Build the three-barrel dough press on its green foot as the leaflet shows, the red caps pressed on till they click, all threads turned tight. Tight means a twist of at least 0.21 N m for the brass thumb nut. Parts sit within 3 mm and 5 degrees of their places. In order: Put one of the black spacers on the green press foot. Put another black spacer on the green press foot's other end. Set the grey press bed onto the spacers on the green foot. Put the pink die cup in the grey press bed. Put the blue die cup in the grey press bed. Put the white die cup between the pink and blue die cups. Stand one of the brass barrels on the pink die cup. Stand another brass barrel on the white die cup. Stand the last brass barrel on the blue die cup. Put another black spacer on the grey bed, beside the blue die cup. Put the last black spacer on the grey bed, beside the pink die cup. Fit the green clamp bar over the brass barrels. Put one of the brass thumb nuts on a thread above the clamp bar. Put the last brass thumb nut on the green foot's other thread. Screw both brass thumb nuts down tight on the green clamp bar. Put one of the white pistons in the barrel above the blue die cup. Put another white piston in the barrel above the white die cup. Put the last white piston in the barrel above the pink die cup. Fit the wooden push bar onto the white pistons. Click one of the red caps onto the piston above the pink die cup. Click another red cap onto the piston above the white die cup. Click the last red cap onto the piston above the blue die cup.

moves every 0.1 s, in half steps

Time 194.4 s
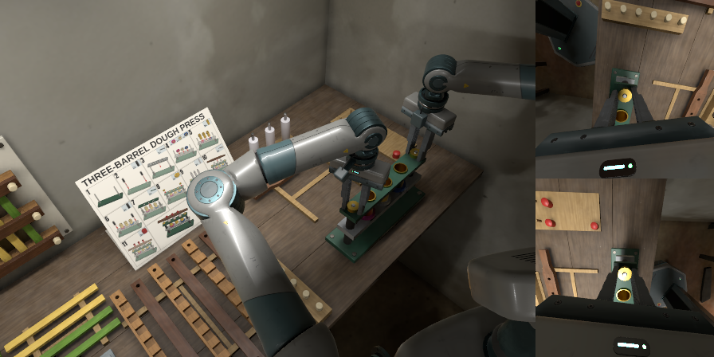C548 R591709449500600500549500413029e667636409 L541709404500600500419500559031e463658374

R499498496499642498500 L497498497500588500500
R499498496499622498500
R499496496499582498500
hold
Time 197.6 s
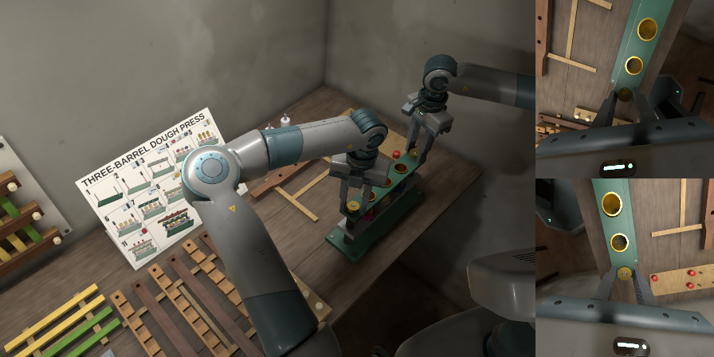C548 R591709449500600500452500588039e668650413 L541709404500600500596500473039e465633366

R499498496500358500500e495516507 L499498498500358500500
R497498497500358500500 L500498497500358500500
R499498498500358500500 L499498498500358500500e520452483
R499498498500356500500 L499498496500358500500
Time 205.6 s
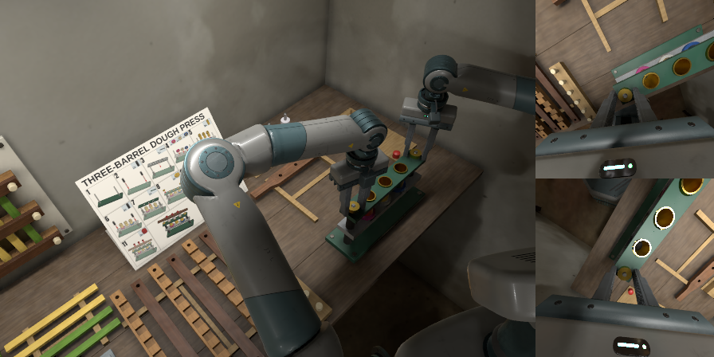C548 R591709449500600500404500528039e668653414 L541709404500600500587500549039e467627364

R500498497502358499500 L500496497500358500500
R500496497500356500500 L500496497500356500500
R500498497500364500500 L499498498501364502500
R499498498500400500500e495510504 L499498498501400502500
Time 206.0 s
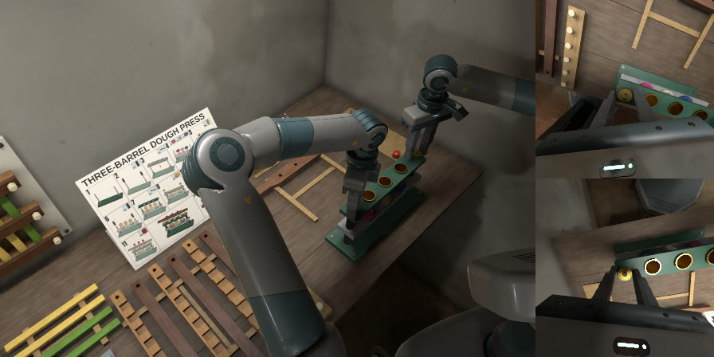C548 R591709449500600499412499453039e668656415 L541709404500600500528500596039e471619361

hold
hold
hold
hold
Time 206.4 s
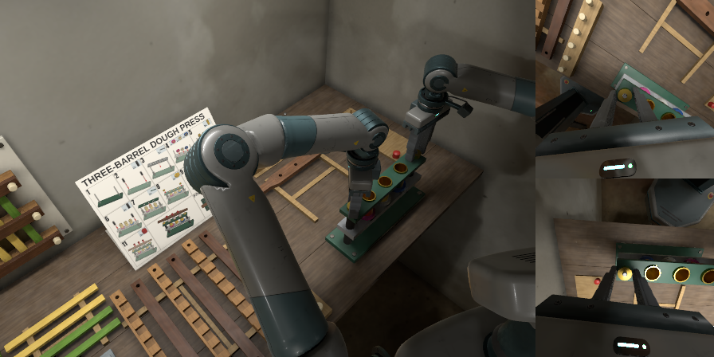C548 R591709449500600500420499440039e668656415 L541709404500600500512500599039e473616360

hold
R500498497500500500461 L499500496500500500461
R500500497
hold
R500498497502506499500 L499498496500508500500
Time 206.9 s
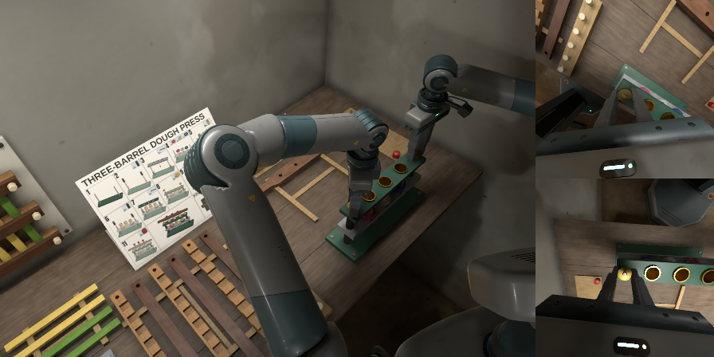C548 R591709449500600499420499440029e668656415 L541709404500600500512500599031e473616360

R500498497500544500500 L499498496500544500500
R500498497500586500500 L499498496499586498500
R500498497500620500500 L499498496499620498500
R500498497500634500500e497484497 L499498496499636498500
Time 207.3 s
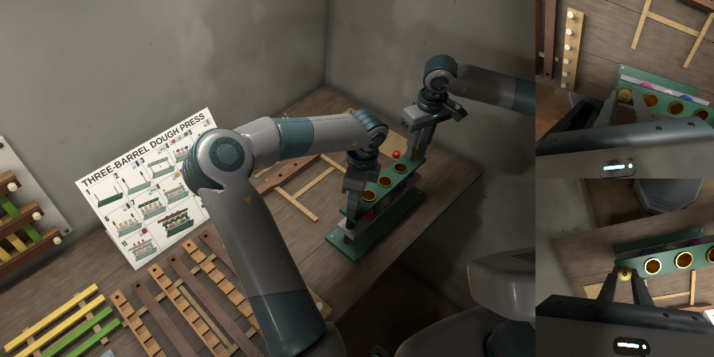C548 R591709449500600500404499471029e668655414 L541709404500600500546500589031e471620361

R500498497500640500500 L499498496500642500500e477554522
R500498497500642500500 L499498496500642500500
R500498497500642500500 L499498496500642500500
R500498497500642500500 L499498496500644500500
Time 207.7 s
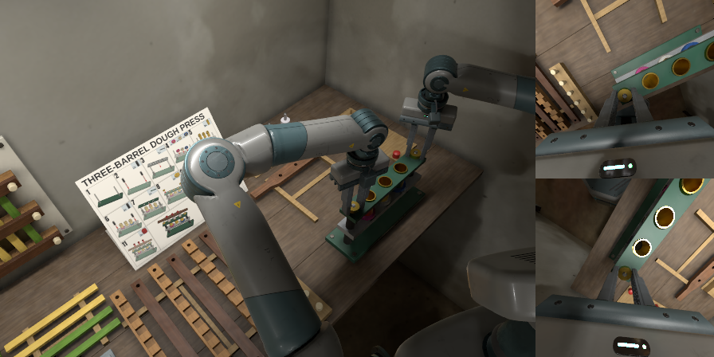C548 R591709449500600500411500546029e669652414 L541709404500600500595500531031e467628364

R500498497500642500500 L499498496500644500500e485552520
R500498497500644500500 L499498496498644501500
R500498497500644500500e493482498 L499498496498644501500
R499498498500642500500 L499498496498644501500
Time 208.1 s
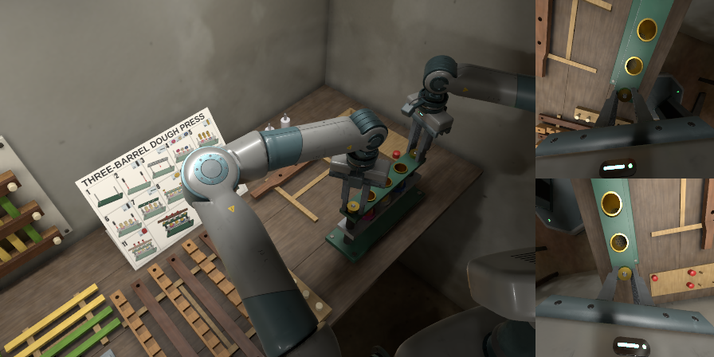C548 R591709449500600501470499596029e669650413 L541709404500600500589500455031e465635367

R499498498500642500500 L499498496500644500500e490542513
R499498498498642501500 L497498497500642500500
R499498498498642501500e492480496 L497498497500642500500
R499498498498642501500 L497498497500644500500
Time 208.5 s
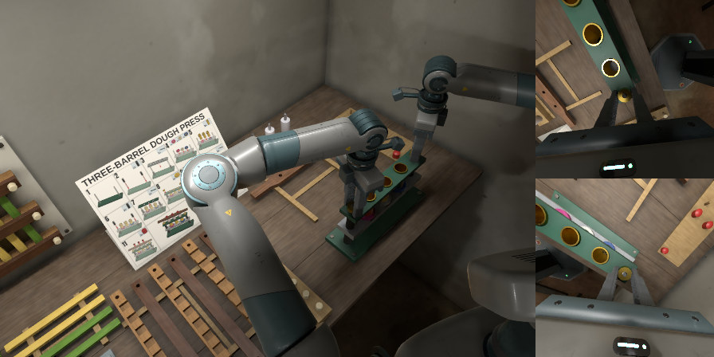C548 R591709449500600500546500589029e668647412 L541709404500600500531500405031e464642369

R499498498500644500500 L497498497500644500500
R499498498500644500500 L497498497500644500500e497538513
R499498498500644500500 L497498497500642500500
R499498498500642500500 L497498497500644500500
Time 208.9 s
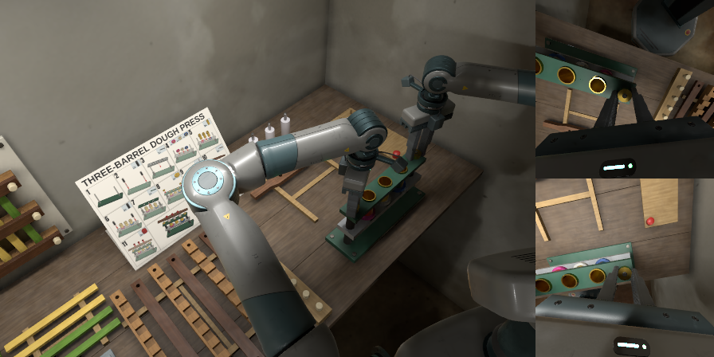C548 R591709449500600500595500530029e668643411 L541709404500600500454500411031e463648371

R499498498500642500500e492476494 L497498497500644500500
R499498498500642500500 L497498497500644500500
R500498497500642500500 L497498497500642500500e503532510
R500498497500642500500 L497498497500642500500
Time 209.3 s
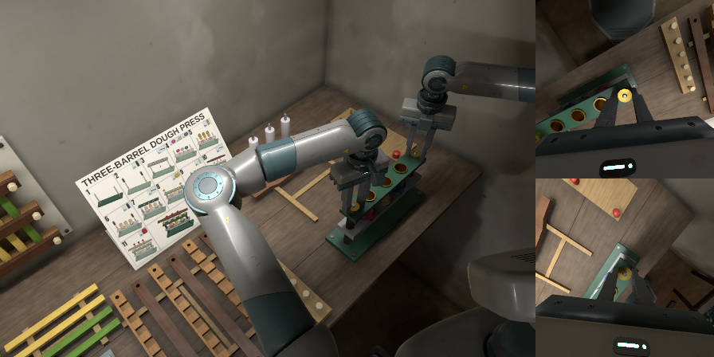C548 R591709449500600500589500454029e667639410 L541709404500600500405500470031e463654373

R500498497500642500500 L497498497500642500500
R500498497500644500500 L497498497500642500500
R500498497500644500500e488472492 L497498497500642500500e504528507
R500498497500636500500 L497498497500636500500
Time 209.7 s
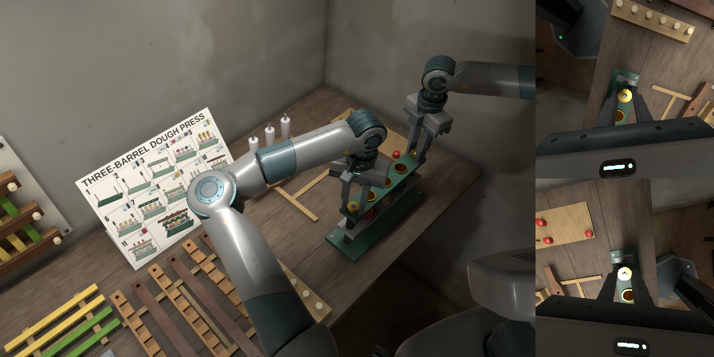C548 R591709449500600500530500405029e666636409 L541709404500600500411500546031e463658374

R500498497500598500500 L497498497500600500500
R500498497500556500500 L497498497500558500500
hold
hold
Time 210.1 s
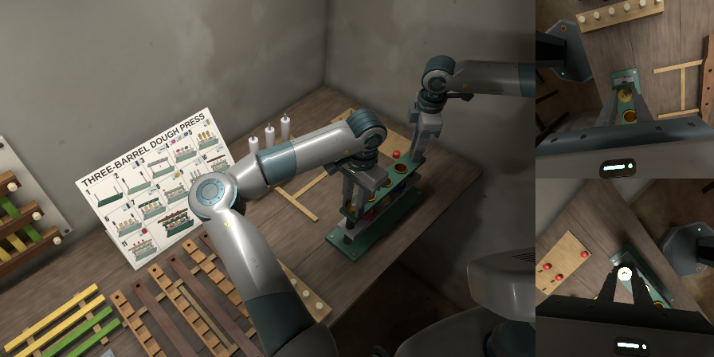C548 R591709449500600500488500401029e666633408 L541709404500600500439500579031e464660375

R500498497500502500500
hold
hold
R500498497500500500510 L497500497500498500510
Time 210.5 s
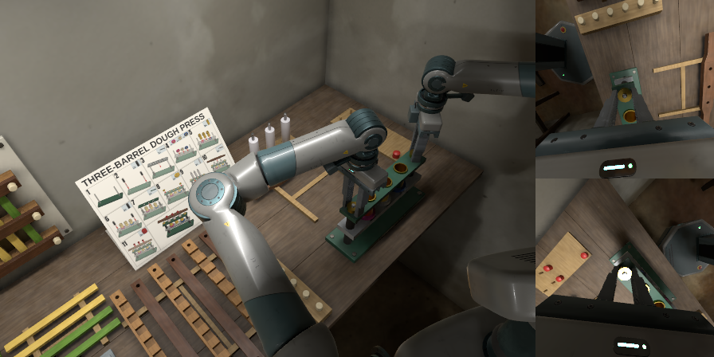C548 R591709449500600500486500401034e666633408 L541709404500600500440500580031e464660375

R500500497 L497500497500498500508
R497498497
R497498497500492500500 L500498497500492500500
R497496497500456500500 L500498497500456500500
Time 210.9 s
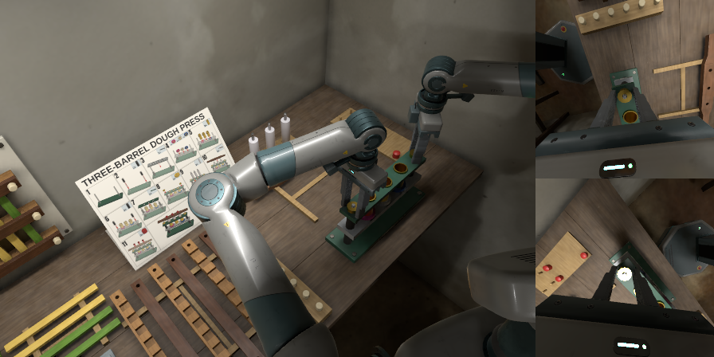C548 R591709449500600500488500401039e666633408 L541709404500600500438500578039e464660375

R499496498500414500500 L500496497500414500500
R500496497500380500500 L500498497500380500500
R500498497500364500500e502528512 L500498497500366500500e496472493
R499498498500360500500 L499498498500360500500
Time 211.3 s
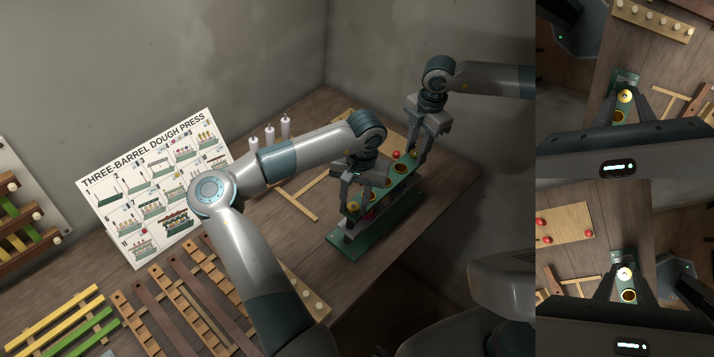C548 R592709449500600499549499413039e667636409 L541709404500600500404500527039e463658374

R499498498500358500500 L499498498500358500500
R499498498500358500500 L499496498501358502500
R500498497501358502500 L500498497500358500500
R500498497501358502500e502524509 L499498496500358500500e498470491
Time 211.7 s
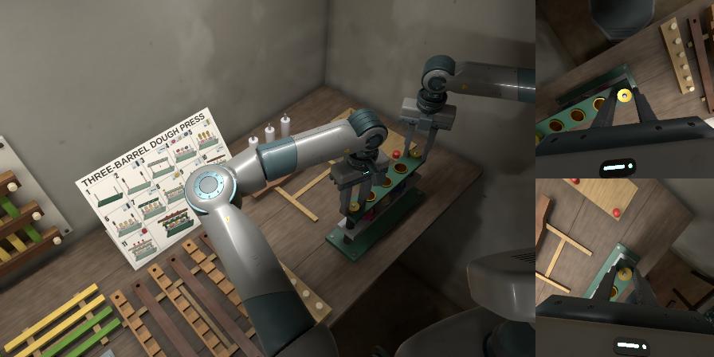C548 R591709449500600500596500472039e667641410 L541709404500600500413500452039e463653373

R500498497501358502500 L499500496500358500500
R497498497502358499500 L497498497502358499500
R497498497502356499500 L499498498502358499500
R497498497502356499500 L499498498500358500500e501466489
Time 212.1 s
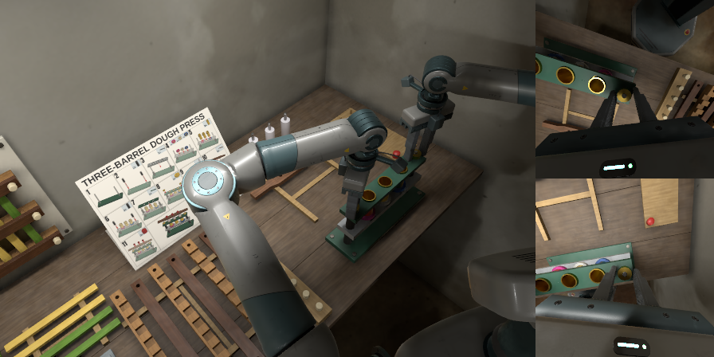C548 R591709449500600500587500549039e668644412 L541709404500600500472500404039e463648371

R499498498500358500500e498520507 L499498498500356500500
R500498497500358500500 L500498497500356500500
R500498497500358500500 L500496497500358500500
R499498496500358500500 L500498497500358500500
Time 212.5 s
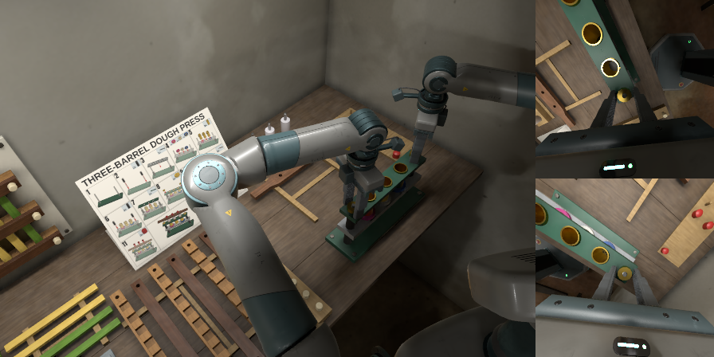C548 R591709449500600500528500596039e668647412 L541709404500600500549500413039e464641369

R499498498500358500500 L499498498500358500500
R499498498500358500500e495518507 L499498498500358500500e507460486
R499498498500358500500 L497498497501358502500
R500496497500358500500 L499498496501358502500
